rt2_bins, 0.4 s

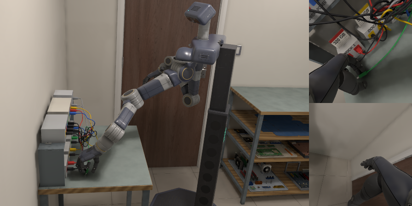R 390 -278 134, 0 0 -100, 100 0 0, 96, tips 15 -12 123, 21 106 124, 4 106 125, -13 107 122, -28 104 102. L 368 678 24, 1 -3 -100, -96 -29 0, 24, tips 15 -28 124, 24 -66 125, 6 -67 125, -10 -41 66, -21 -39 60. Base. Camera -224 1760 834, 26 -90 -36, -95 -30 8

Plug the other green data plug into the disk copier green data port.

0 128 128 128 128 128 128 0 128 128 128 128 128 128 128 128 128 128 128 128 128 128 128 121 126 128 128 128 128 191 128 128 128 128 128 128 127 128 128 128 128 128 128 128 128 128 128 128
